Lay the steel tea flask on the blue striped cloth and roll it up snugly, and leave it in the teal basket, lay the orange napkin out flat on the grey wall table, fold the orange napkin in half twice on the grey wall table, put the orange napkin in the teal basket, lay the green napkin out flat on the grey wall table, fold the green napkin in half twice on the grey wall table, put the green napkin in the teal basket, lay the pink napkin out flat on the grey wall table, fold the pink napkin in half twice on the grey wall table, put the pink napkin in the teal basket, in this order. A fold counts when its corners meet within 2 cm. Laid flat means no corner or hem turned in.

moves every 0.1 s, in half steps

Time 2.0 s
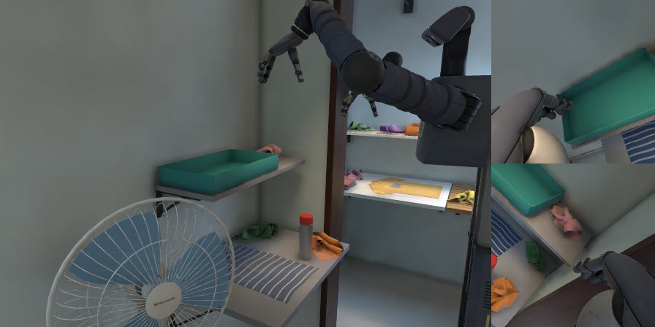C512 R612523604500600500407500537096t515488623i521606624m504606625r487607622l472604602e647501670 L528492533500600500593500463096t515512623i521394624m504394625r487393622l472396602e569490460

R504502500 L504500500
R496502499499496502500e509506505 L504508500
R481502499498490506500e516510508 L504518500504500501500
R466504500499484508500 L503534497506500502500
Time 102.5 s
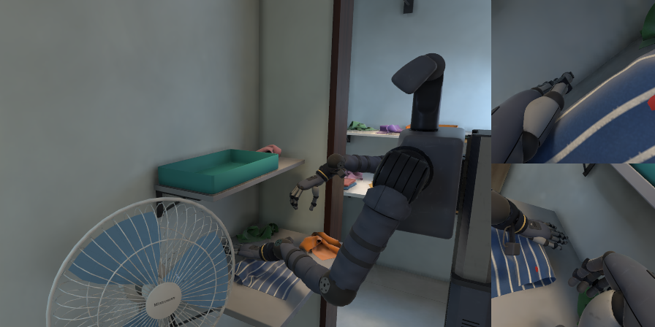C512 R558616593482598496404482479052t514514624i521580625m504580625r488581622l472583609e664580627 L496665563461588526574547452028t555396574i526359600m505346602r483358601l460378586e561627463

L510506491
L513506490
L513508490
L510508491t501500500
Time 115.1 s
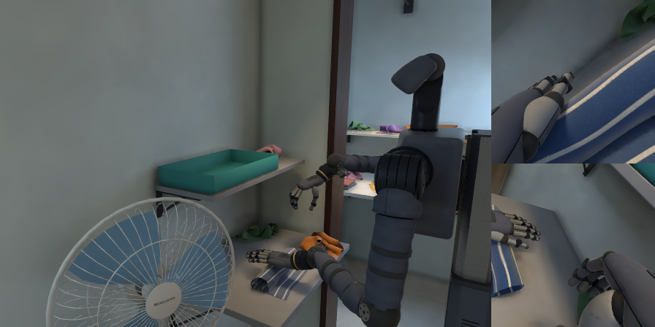C512 R558616593482598496404482479052t514514624i521580625m504580625r488581622l472583609e664580627 L522664546461589525575546452029t555396574i527357597m504347602r482355597l460377585e581632444

L500506500
hold
L501506498
L506506496t501500500
L509506493t500499500
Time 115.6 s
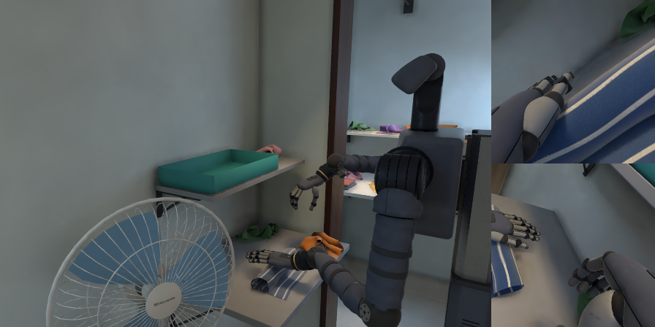C512 R558616593482598496404482479052t514514624i521580625m504580625r488581622l472583609e664580627 L522665546462589525575546452029t555396574i527357597m504347602r482355597l460377585e582632444

L512504492t501500500
L511504489
L510506491t499500500
L510504491
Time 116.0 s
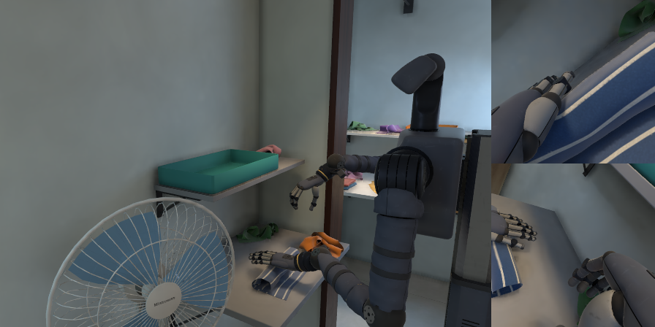C512 R558616593482598496404482479052t514514624i521580625m504580625r488581622l472583609e664580627 L525665544462589525575546452029t556396574i527357597m504347602r482355597l460377585e584632442

L512504492t500500501
L512504492
L511506494
L512506492t501501500
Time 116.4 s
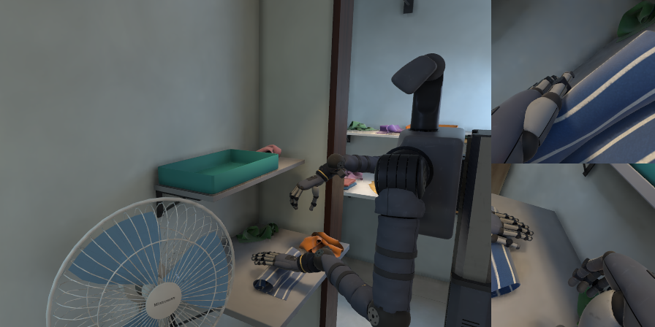C512 R558616593482598496404482479052t514514624i521580625m504580625r488581622l472583609e664580627 L527665543461589525575546452029t556396574i527357597m504347602r482355597l460377585e586632440

L512506492t500500501
L510506491
L512506492t501501501
L512506492
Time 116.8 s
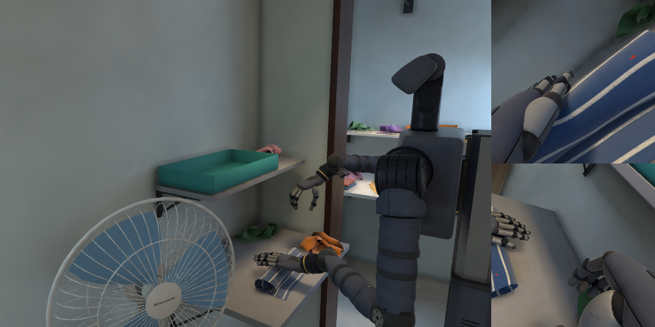C512 R558616593482598496404482479052t514514624i521580625m504580625r488581622l472583609e664580627 L530665541461589526575546452029t555396574i527357597m504347602r482355597l460377585e588632439

L512506492
L512508492t501501502
L510506491
L510506491
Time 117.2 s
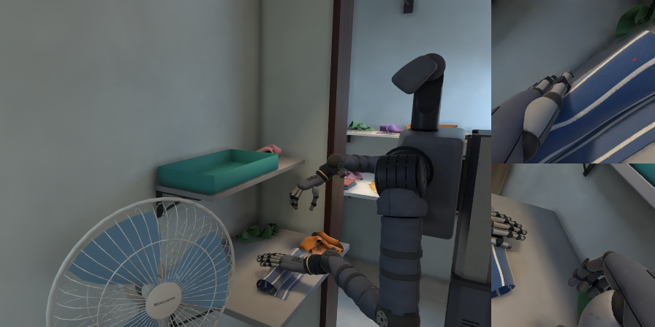C512 R558616593482598496404482479052t514514624i521580625m504580625r488581622l472583609e664580627 L532665540462589526575546453029t556396574i527357597m504347602r482355597l460377585e590631437

L510506491
L513506490t500501502
L513506490
L511506489t500502502
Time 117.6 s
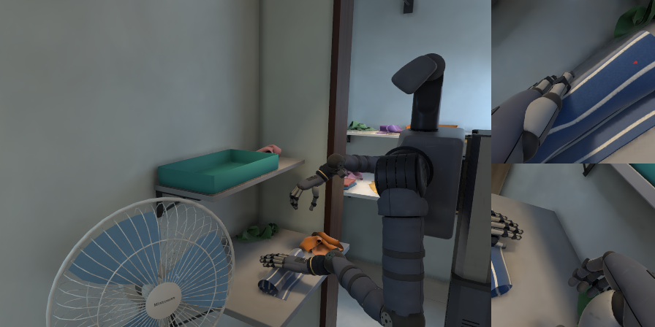C512 R558616593482598496404482479052t514514624i521580625m504580625r488581622l472583609e664580627 L535665538461589526575546452029t557396574i527357597m504347602r482355597l460377585e592631435

L510508491t501502502
L510508491t499501502
L512506492
L512506492t499501503
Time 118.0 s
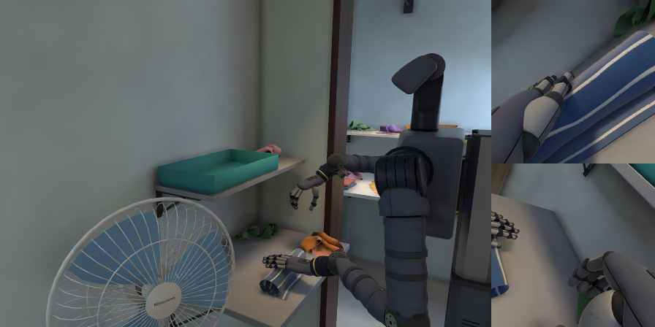C512 R558616593482598496404482479052t514514624i521580625m504580625r488581622l472583609e664580627 L537665536461589526575546453030t556396574i527357597m504347602r482355597l460377585e594630433

L512506492
L512506492
L510506491
L510506491t499501502
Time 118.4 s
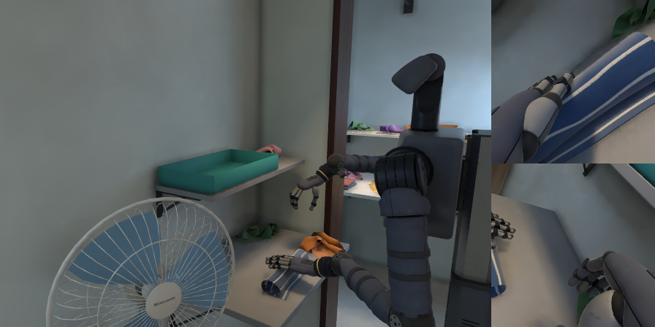C512 R558616593482598496404482479052t514514624i521580625m504580625r488581622l472583609e664580627 L539665535461589526575547452030t556396575i527357597m504347602r482355597l460377585e596630432

L511506489
L513506490
L512506492
L512506492
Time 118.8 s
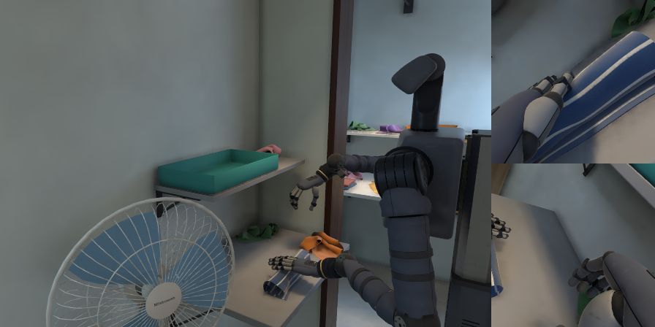C512 R558616593482598496404482479052t514514624i521580625m504580625r488581622l472583609e664580627 L542665533461589526575547452029t556396574i527357597m504347602r482355597l460377585e598629430

L510506491
L510506491
L512506492
L509506493
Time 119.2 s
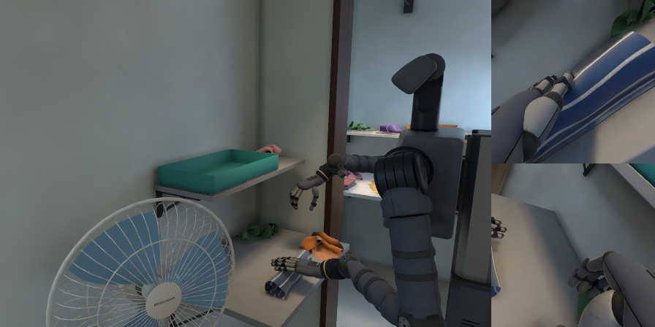C512 R558616593482598496404482479052t514514624i521580625m504580625r488581622l472583609e664580627 L544665532461588526575547452029t556396574i527357597m504347602r482355597l460377585e600629429

L505506493
L501506496
hold
hold
L501506498
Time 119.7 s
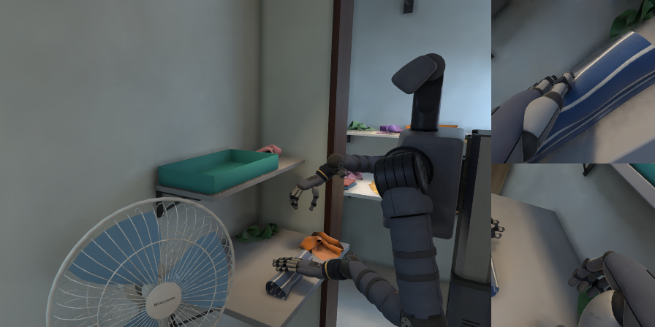C512 R558616593482598496404482479052t514514624i521580625m504580625r488581622l472583609e664580627 L545665531461588526575547452030t556396574i527357597m504347602r482355597l460377585e600628428

L504506495
L509506493
L510506491t499500502
L510506491
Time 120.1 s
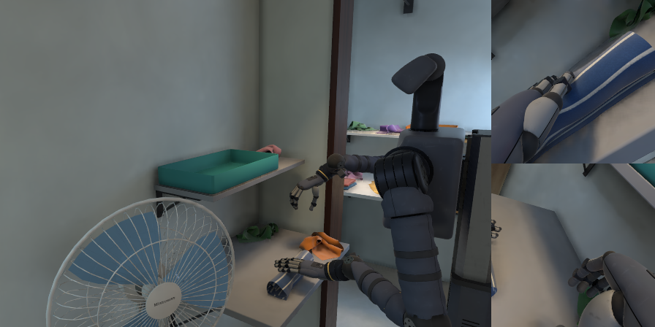C512 R558616593482598496404482479052t514514624i521580625m504580625r488581622l472583609e664580627 L547665530461588526575547452029t556396575i527357597m504347602r482355597l460377585e602628427

L512506492
L512504492
L510504491t500501502
L510504491
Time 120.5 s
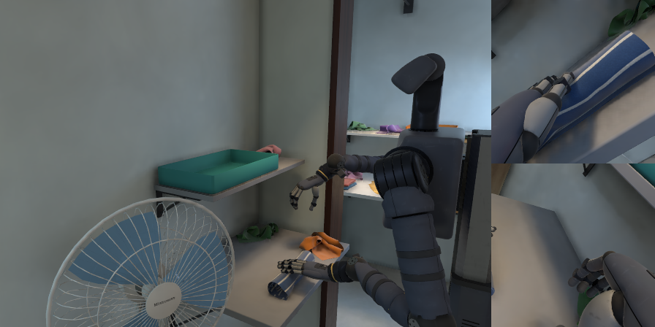C512 R558616593482598496404482479052t514514624i521580625m504580625r488581622l472583609e664580627 L549665528461589525575546452030t555396575i527357597m504347602r482355597l460377585e603627425

L510504491t501501501
L512504492t499500501
L512504492t499500500
L512504492t501501500l501501502
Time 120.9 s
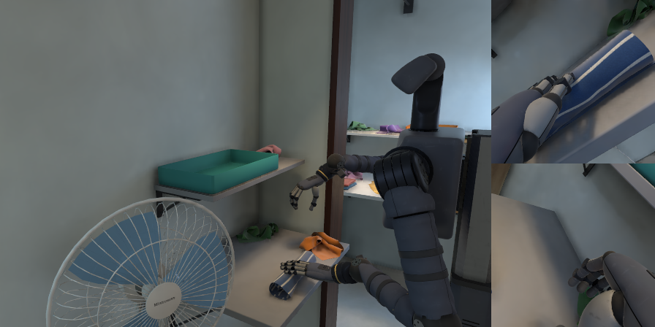C512 R558616593482598496404482479052t514514624i521580625m504580625r488581622l472583609e664580627 L552666527461589525575546452030t555397576i527357597m504347602r482355597l460376583e605626424

L512504492t501500499l501502502
L512504492l500503503
L511504494t500499499l500503503
L511506494l500503504
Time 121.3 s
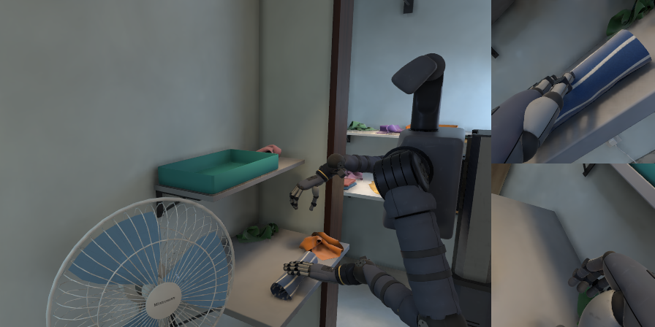C512 R558616593482598496404482479052t514514624i521580625m504580625r488581622l472583609e664580627 L554666525461588525574547452030t556397575i527356596m504347602r482355597l460376583e607625422

L512506492l500503504
L512504492
L512504492l500504504
L509506493i500502502l500504504
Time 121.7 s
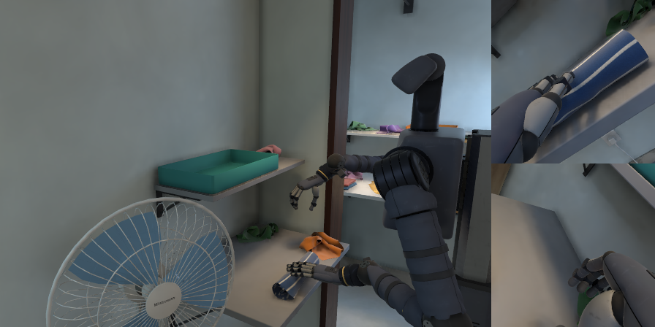C512 R558616593482598496404482479052t514514624i521580625m504580625r488581622l472583609e664580627 L557666524460588525574547452030t556396574i527355595m504347602r482355597l460377585e609624421

L506506496
Li500502503r500501501
Li500502503
hold
Li500503504
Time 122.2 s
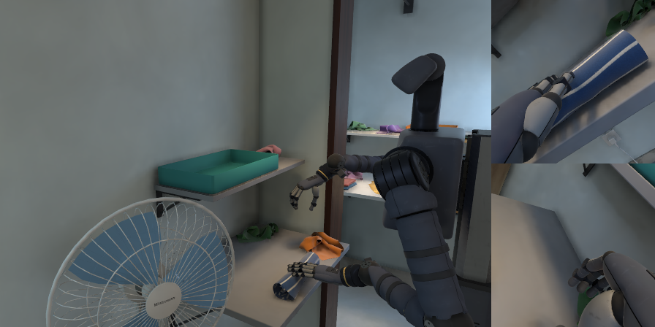C512 R558616593482598496404482479052t514514624i521580625m504580625r488581622l472583609e664580627 L557666523460588525574547452030t556396575i527355595m504347602r482355597l460377585e609624420

L500500500500500500500i500504504r500501501
L500500500499500497500
hold
L498500499500500496500r500499500
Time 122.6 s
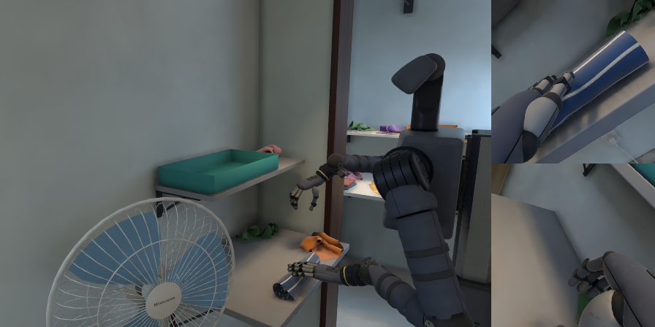C512 R558616593482598496404482479052t514514624i521580625m504580625r488581622l472583609e664580627 L557665523460588525574547452029t556396574i527357597m504347602r482356598l460379587e609624420

L500498500l499501501
L500496500
L500496500l499500500
L498494499l500499500
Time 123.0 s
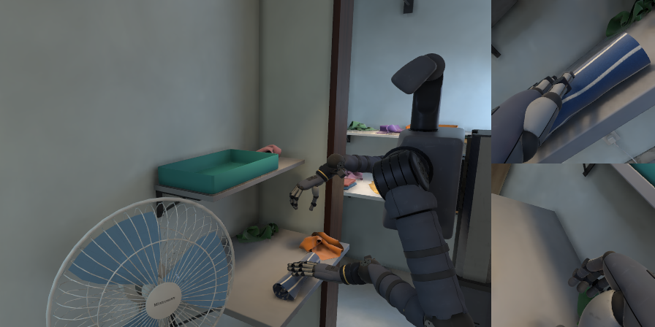C512 R558616593482598496404482479052t514514624i521580625m504580625r488581622l472583609e664580627 L557664523461589525575546452029t556396574i527358599m504347602r482355598l459379587e609623420

L498492499i500500501l500498499
L500492500i500499499l501499499
L500494500i500498498l500498497
Ll500499498
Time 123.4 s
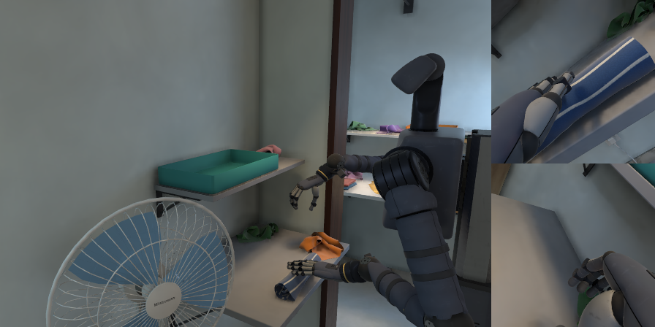C512 R558616593482598496404482479052t514514624i521580625m504580625r488581622l472583609e664580627 L557663523462589525575546452029t556396574i527357598m504347602r482355598l460379587e609623420

hold
hold
hold
hold
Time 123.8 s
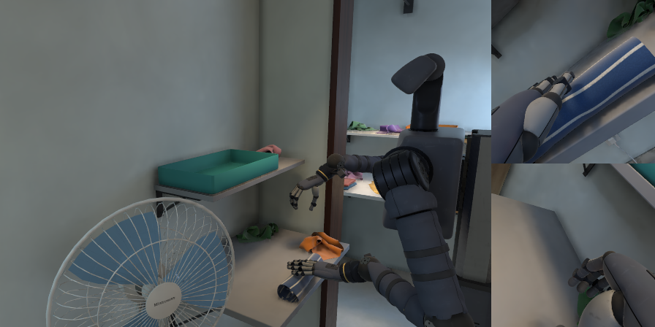C512 R558616593482598496404482479052t514514624i521580625m504580625r488581622l472583609e664580627 L557663523462589525575546452030t556396574i527356597m504347602r482355598l460379588e609623420

hold
hold
hold
hold
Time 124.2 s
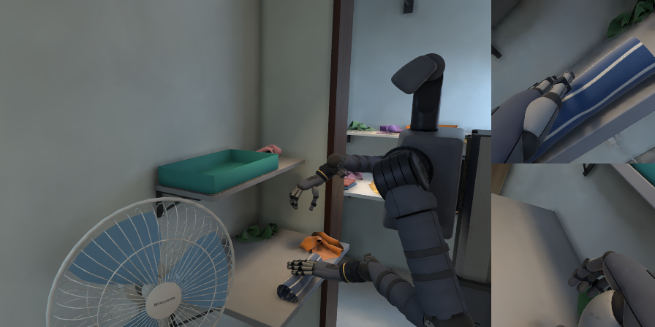C512 R558616593482598496404482479052t514514624i521580625m504580625r488581622l472583609e664580627 L557663523462589525575546452030t556396574i527356597m504347602r482355598l460379588e609623420

hold
L499486502499500497500
L497468503496500494500
L492452505493500491500
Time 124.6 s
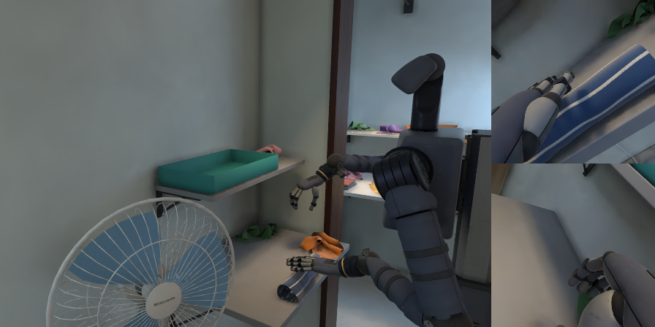C512 R558616593482598496404482479052t514514624i521580625m504580625r488581622l472583609e664580627 L556658524464591523576543451030t556396574i527356597m504347602r482355598l460379588e609624420

L487444510490500487500
L482446519488498482500
L481454527485500477500l500498497e465530568
L482462530486500475500e446530573
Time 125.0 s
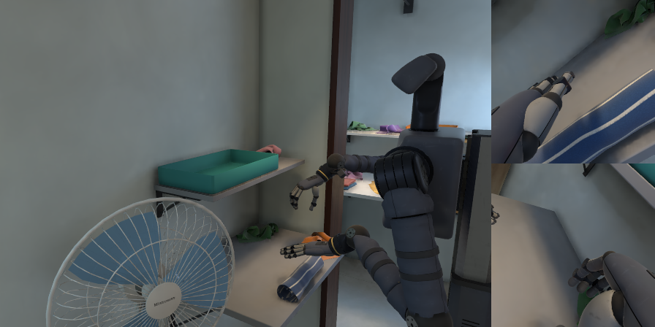C512 R558616593482598496404482479052t514514624i521580625m504580625r488581622l472583609e664580627 L553647528478597514581526448030t556396574i527356597m504347602r482355598l461379588e604629431

L483466528486500475500e436526576
L483470521483500476500e432520575
L485474516485500477500e435512567
L489480511488500482500e456506554
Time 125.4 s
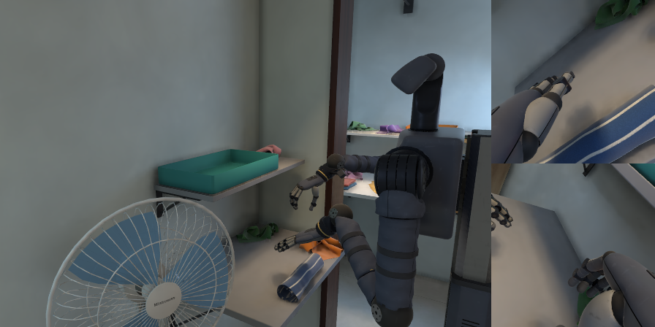C512 R558616593482598496404482479052t514514624i521580625m504580625r488581622l472583609e664580627 L550641532495600503584505446030t556396574i527356597m504347602r482355598l461379588e590633446

L492486505490500487500
L495494502495500492500
hold
L500500500
hold
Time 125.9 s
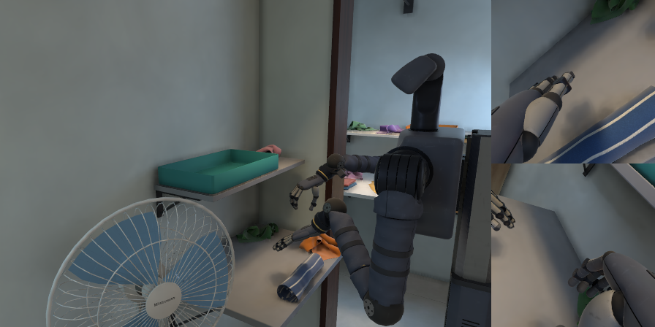C512 R558616593482598496404482479052t514514624i521580625m504580625r488581622l472583609e664580627 L550640532501600500584499446030t556396574i527356597m504347602r482355598l461379588e587633452

Lr500499498
Lt510508504i499505505m500502502
Lt522533520i497512512m500512510r501503503l500498498
Lt514562538i495527522m500529519r503516513l503502502
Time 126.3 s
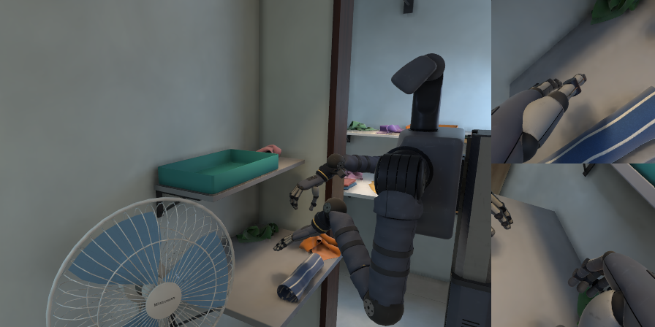C512 R558616593482598496404482479052t514514624i521580625m504580625r488581622l472583609e664580627 L550640532500600500584499446040t573415587i525365606m504355609r483359602l461379588e587633452

Lt480584544i496527519m499534518r504524517l506507507
Lt441585530m499527511r503526515l509514513
Lt450554512i499513506m500518505r502517508l507511510
Lt467528499m500511502r501513505
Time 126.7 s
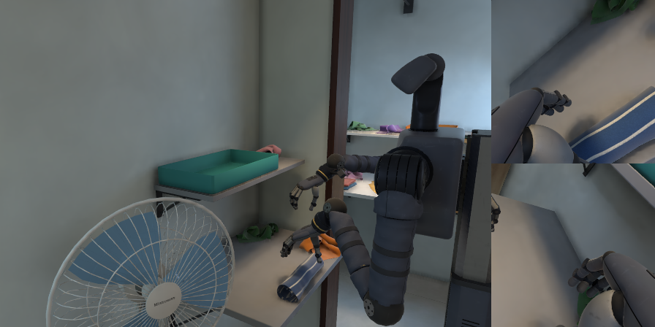C512 R558616593482598496404482479052t514514624i521580625m504580625r488581622l472583609e664580627 L550640532500600500584499446096t524505625i522391623m504390625r487387620l470392599e587633452

Lt488511497l502504503
Lt493505498l502502502
Ll501500500
hold
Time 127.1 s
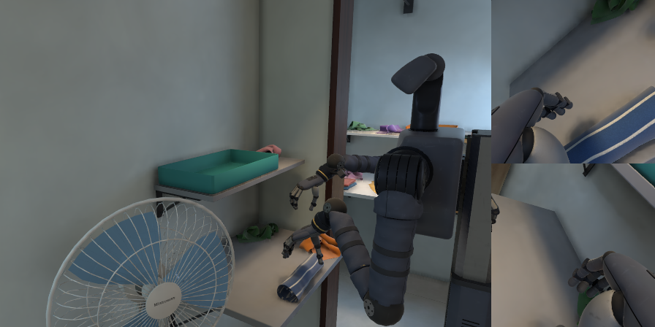C512 R558616593482598496404482479052t514514624i521580625m504580625r488581622l472583609e664580627 L550640532500600500584499446096t515512623i521394624m504394625r487393622l472396602e587633452

hold
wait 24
L500508500t500499501i500501501m500501500r500501500l500501501e493498491
L500518500t500498501i500503501m500503500r500503500l500502501e486498482
L501528498502498501500e478498474
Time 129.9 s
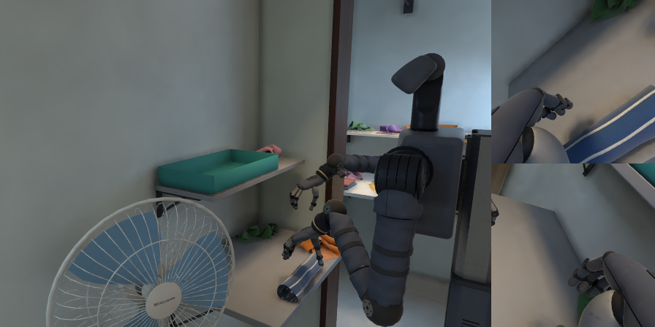C512 R558616593482598496404482479052t514514624i521580625m504580625r488581622l472583609e664580627 L550642532500600500584499446096t515511623i521396625m504395625r487394622l472397603e586633450

L500534500t500496501i500503501m500504500r500503500l500502501e472496472
L498538499500498500500t500494502i500499500m500501500r500502500e472494474
L500538500500498500500t500489502i500501500m500501500r500504500l499500500e485494477
L501538498500498500500t500498500i500499499e501498481
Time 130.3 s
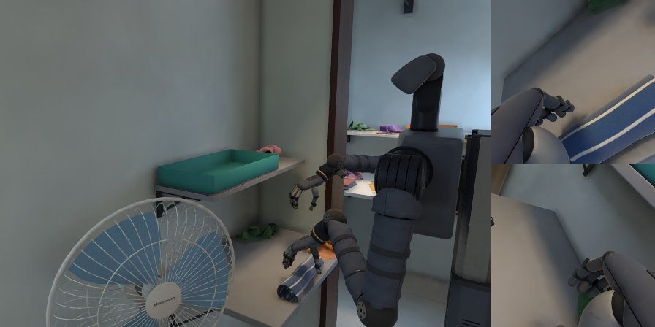C512 R558616593482598496404482479052t514514624i521580625m504580625r488581622l472583609e664580627 L550650532500600500585500448091t515504625i521399626m504398625r488398622l472401605e580632445

L501538498500498500500t500495501i500501500m500503500r500503500e508500486
L500530500t500503499i500501500l500499500
L500520500502498501500t500497500m500501500
L500510500t500492501i500505501m500502500
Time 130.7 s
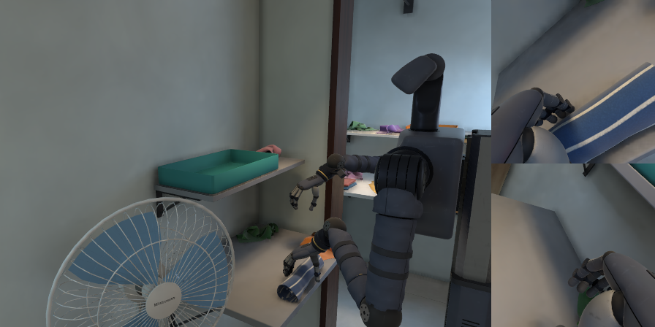C512 R558616593482598496404482479052t514514624i521580625m504580625r488581622l472583609e664580627 L550657532500600500586500449087t515502625i521401626m504400625r488401622l472402605e582632442

Lt500501500i499500500m500501500
Lt500505499i500499499
hold
Lt500500499i500502499m500504500r500503500l500501501
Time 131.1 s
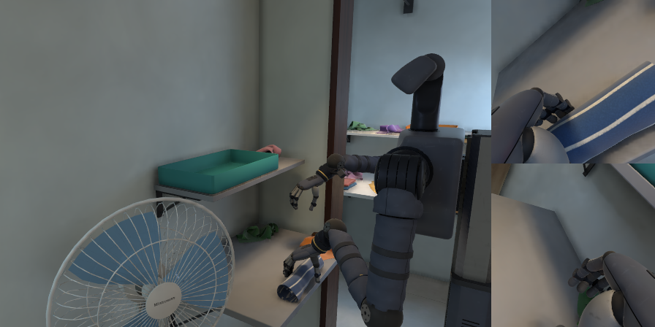C512 R558616593482598496404482479052t514514624i521580625m504580625r488581622l472583609e664580627 L550657532500600501586501449087t515504625i521402625m504401625r488401622l472401605e582632442

Lt500496500i500505500m500505500r500504500l500506503
Li500506500m500505500r500504500l500503501
Lt500496500i500505500m500505500r500504500l500504501
Lt500493500i500504500m500502500r500504500
